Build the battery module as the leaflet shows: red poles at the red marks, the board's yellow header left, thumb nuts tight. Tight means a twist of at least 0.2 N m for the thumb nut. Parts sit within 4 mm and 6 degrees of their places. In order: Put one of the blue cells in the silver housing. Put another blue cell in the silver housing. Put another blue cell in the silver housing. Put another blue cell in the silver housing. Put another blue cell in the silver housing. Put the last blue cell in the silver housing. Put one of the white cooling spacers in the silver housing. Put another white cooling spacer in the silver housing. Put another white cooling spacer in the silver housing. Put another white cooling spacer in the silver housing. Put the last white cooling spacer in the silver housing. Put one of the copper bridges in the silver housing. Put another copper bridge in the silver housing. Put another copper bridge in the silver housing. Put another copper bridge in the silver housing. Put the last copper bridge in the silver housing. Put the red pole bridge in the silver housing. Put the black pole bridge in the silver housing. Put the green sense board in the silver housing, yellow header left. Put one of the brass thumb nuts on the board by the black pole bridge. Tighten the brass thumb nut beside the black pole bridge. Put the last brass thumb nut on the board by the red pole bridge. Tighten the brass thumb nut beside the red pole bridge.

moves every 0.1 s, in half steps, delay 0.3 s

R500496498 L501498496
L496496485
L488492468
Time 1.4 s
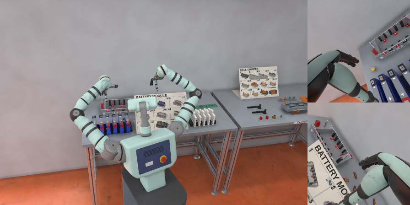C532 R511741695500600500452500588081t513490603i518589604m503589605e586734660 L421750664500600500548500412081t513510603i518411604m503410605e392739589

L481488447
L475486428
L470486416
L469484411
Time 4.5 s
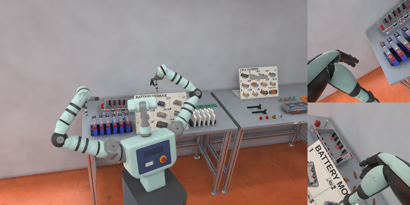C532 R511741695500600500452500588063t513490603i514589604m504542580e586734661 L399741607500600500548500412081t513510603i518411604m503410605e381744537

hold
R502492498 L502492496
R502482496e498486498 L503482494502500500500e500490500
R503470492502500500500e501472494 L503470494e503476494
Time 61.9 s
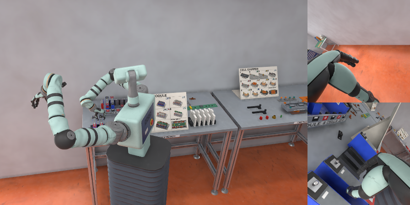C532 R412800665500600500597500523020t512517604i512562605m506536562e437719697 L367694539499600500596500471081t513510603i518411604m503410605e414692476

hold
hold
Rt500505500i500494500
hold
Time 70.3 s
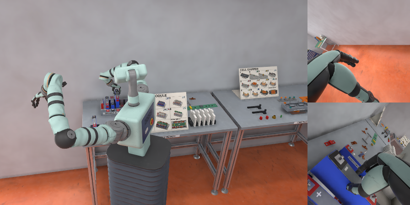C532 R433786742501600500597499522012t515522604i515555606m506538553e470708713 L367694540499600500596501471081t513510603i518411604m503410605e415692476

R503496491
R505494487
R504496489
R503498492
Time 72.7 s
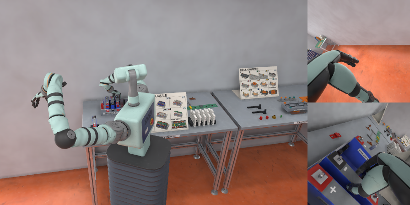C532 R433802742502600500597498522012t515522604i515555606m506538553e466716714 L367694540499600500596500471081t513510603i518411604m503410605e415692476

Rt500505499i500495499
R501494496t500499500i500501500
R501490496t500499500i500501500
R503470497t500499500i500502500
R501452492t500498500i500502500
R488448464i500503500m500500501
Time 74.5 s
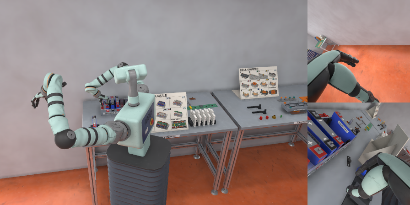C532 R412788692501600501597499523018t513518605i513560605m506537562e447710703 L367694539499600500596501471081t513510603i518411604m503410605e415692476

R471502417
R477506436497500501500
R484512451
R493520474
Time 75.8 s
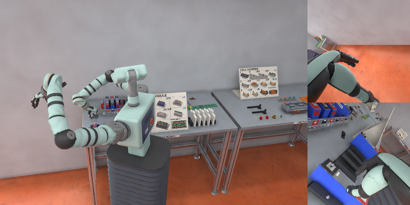C532 R399794662500600500597500523018t513518605i513560605m506537562e431718690 L367694539499600500596501471081t513510603i518411604m503410605e415692476

hold
R504498501
hold
Rt500498500i500502500
R502506501
R502518501
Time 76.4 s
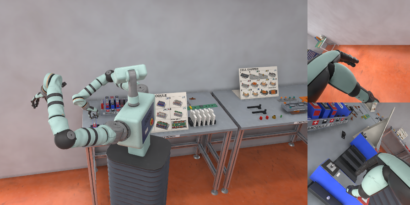C532 R400794663500600500597500523018t513518605i513560605m506537562e431718690 L367694539499600500596501471081t513510603i518411604m503410605e415692476

R502524501
R502524501
R502522501
R503520499
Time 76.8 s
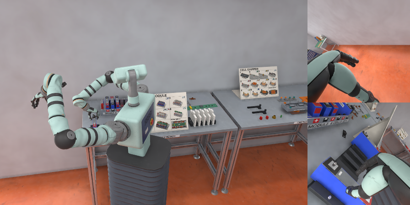C532 R399798663500600500597500523020t513516605i513562605m506537562e431721690 L367694539499600500596501471081t513510603i518411604m503410605e415692476

R503512499
hold
hold
Rt500503500
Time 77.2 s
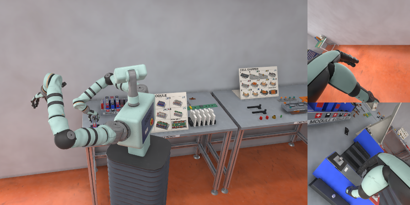C532 R399802663500600500597500523021t513516605i513562605m506537562e430724689 L367694539499600500596500471081t513510603i518411604m503410605e415692476

Rt500506500i500496500
hold
Rt500505500
Rt500502500i500496500
Ri500499500
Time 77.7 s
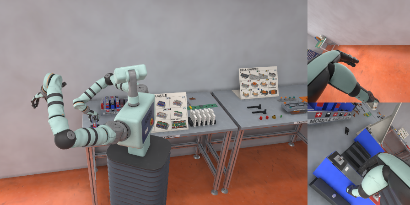C532 R399803663500600500597500523015t513520605i513559605m506537562e430724689 L367694539499600500596501471081t513510603i518411604m503410605e415692476

R504498501t501510497i501492498m500500499
Rt501517495i502485496m500500497
Rt502521493i503482494
Ri502482494m500500497
Ri502482494m500500497
hold
Rm500500497
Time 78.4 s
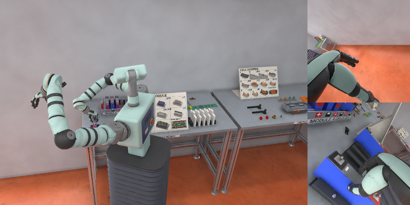C532 R399803663500600500597500523011t513523604i513557605m506537559e430724689 L367694539500600500596500471081t513510603i518411604m503410605e415692476

hold
R502486501
R502470501m500500498
R502450501500502500500
R504428501500506500500
R508414507500524500500m500501498
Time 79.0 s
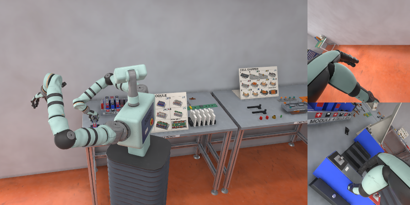C532 R399801663500600500597500523012t513523604i513557605m506537555e430723689 L367694539500600500596500471081t513510603i518411604m503410605e415692476

R513408516500542500500
R521414531500554500500
R526426546500560500500
R531446554500560500500
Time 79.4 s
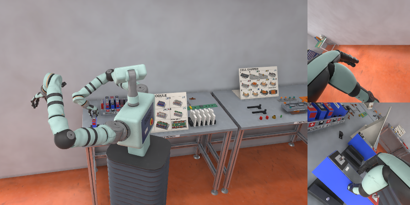C532 R400786664500600500600500510012t513523604i513557605m506538553e436714694 L367694539500600500596500471081t513510603i518411604m503410605e415692476

R534462557500560500500
R534474557499562497500
R532482557499562497500
R531486554500560500500
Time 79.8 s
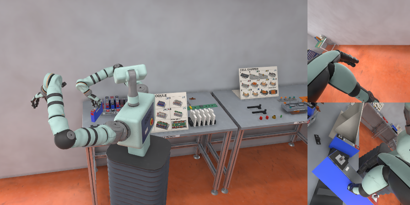C532 R406773674499600500594501465012t513523604i513557605m506538552e450710705 L367694540500600500596500471081t513510603i518411604m503410605e415692476

R530488552500560500500
R531488550500560500500
R531488550500560500500
R531486550500560500500
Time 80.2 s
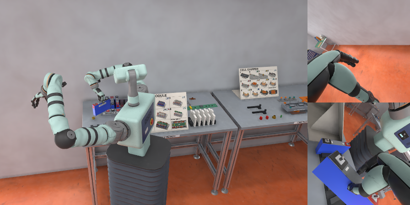C532 R413771687500600500567500426012t513523604i513557605m506538552e467712713 L367694540500600500596500471081t513510603i518411604m503410605e415692476

R531486550500560500500
R529486549500560500500
R529486549500560500500
R529486549500560500500
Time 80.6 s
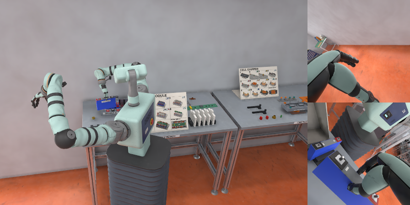C532 R419770699500600500526500403012t513523604i513557605m506538552e483711716 L367694540500600500596500471081t513510603i518411604m503410605e415692476

R531486550502560501500
R531486550502560501500
R531486550500560500500
R532486552500560500500
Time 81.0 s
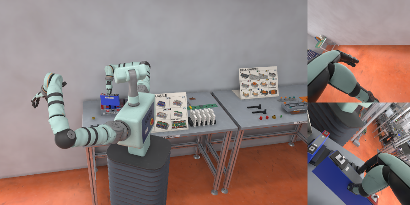C532 R425769711500600500479500402012t513523604i513557605m506538552e497708716 L367694540500600500596500471081t513510603i518411604m503410605e415692476

R533486555500560500500t500519494i503481494
R536486558500560500500
R537490563502560501500
R540502566502560501500
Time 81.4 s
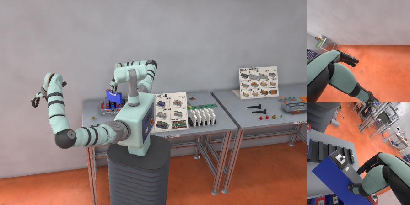C532 R432768723500600499437500423012t513523604i513557605m506538552e509704712 L367694540499600500596500471081t513510603i518411604m503410605e415692476

R540514566502558501500
R530532552503548499500
R519546528503534499500
R509546510502518501500t503520493
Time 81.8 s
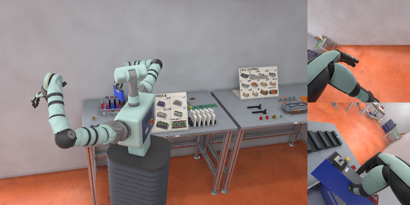C532 R441769738500600499408499460012t512523604i513557605m506538552e516701709 L367694540499600500596500471081t513510603i518411604m503410605e415692476

R503538499500506500500
R500528496
R502520494
R502508494
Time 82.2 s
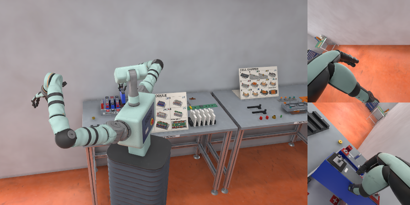C532 R444780745500600499402500481012t511523604i513557605m506538552e515703710 L367694540499600500596500471081t513510603i518411604m503410605e415692476

R504496495502500501500
hold
R501490496
hold
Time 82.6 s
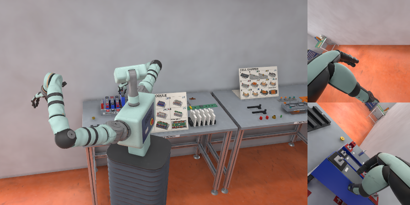C532 R444786744500600499402500481012t512523604i513557605m506538552e514704711 L367694540499600500596500471081t513510603i518411604m503410605e415692476

hold
hold
R500488494
hold
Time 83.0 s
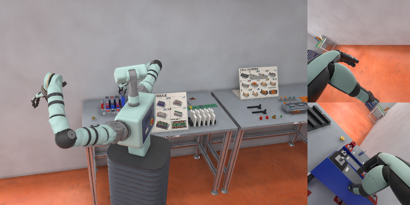C532 R444786744500600500402500481012t512523604i513557605m506538552e514704711 L367694540499600500596500471081t513510603i518411604m503410605e415692476

hold
R501492496
R501494496501502503500
R501498496500504504500
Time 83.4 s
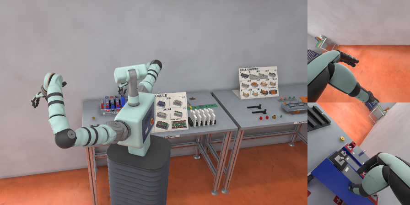C532 R444785744500600500402500481012t512523604i513557605m506538552e514703711 L367694540499600500596500471081t513510603i518411604m503410605e415692476

R501500496
R501502496
R501500498
R502498501
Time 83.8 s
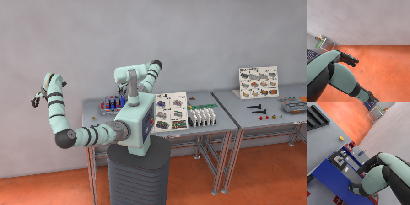C532 R444787744498600500401498483012t512523604i513557605m506538552e514704711 L367694540499600500596500471081t513510603i518411604m503410605e415692476

R500496504
R500494504
R501500503t503519494
R501506498502502501500
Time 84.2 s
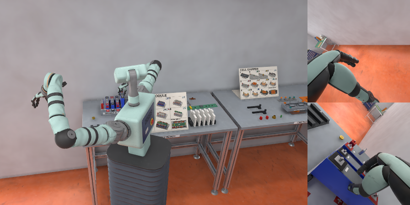C532 R444789745498600500401498483012t512523604i513557605m506538552e512705712 L367694540499600500596500471081t513510603i518411604m503410605e415692476

R503506491
R505504487
R503498491
hold
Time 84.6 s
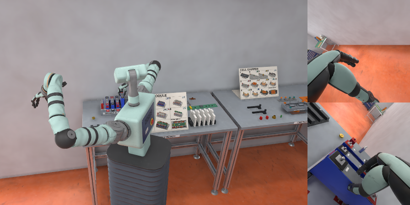C532 R443791746498600500401498484012t513523604i513557605m506538552e512706712 L367694540499600500596500471081t513510603i518411604m503410605e415692476

hold
R503498492500498500500
R503504491
R503512492
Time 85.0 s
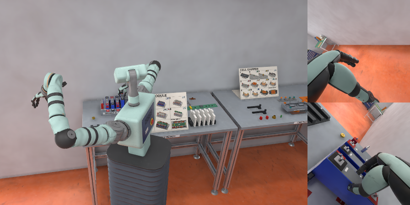C532 R444792745498600501401498484012t513523604i513557605m506538552e512706712 L367694540499600500596500471081t513510603i518411604m503410605e415692476

R501516496
R503512499
R501508496
R502506494501500498500
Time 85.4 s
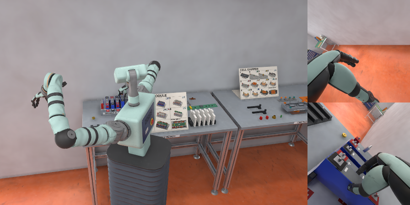C532 R444796744498600500402498483012t513523604i513557605m506538552e510707713 L367694540499600500596500471081t513510603i518411604m503410605e415692476

R504506495
R503504497
R501500496
R501496496
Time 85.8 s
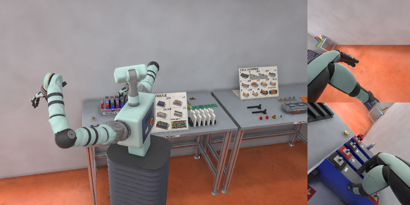C532 R444800744499600500402499483012t513523604i513557605m506538552e508709714 L367694540499600500596500471081t513510603i518411604m503410605e415692476

hold
hold
R503496499t501510497i501490497
R503494499t501500500i500499500
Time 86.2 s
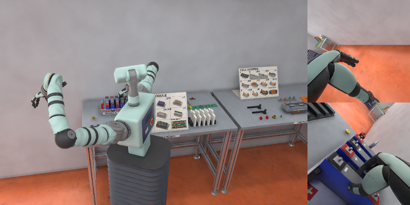C532 R444802744499600500402499483012t513523604i513557605m506538552e508709714 L367694540499600500596500471081t513510603i518411604m503410605e415692476

Rt500499500i500501500
R501488498t500498500i500501500
R501472498t500498500i500502500
R503454497500496500500t500498500
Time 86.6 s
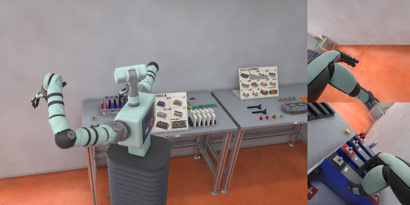C532 R444802744499600500402499483014t513521605i513558605m506538552e508709714 L367694540499600500596500471081t513510603i518411604m503410605e415692476

R503436491502476501500t500497500m500499502
R504428484504454501500t500498500m500499505
R507434475504442501500
R511448466504438501500m500500505
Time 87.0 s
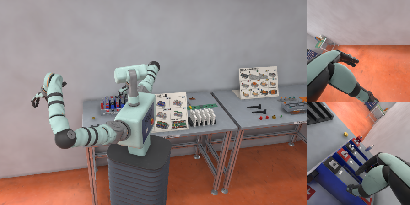C532 R444792743499600501403499475017t513519605i513560605m506538553e511706712 L367694540499600500596500471081t513510603i518411604m503410605e415692476

R513464458503438503500m500500505
R514476452501438503500m500500505
R514488452501438503500
R514496452501436503500
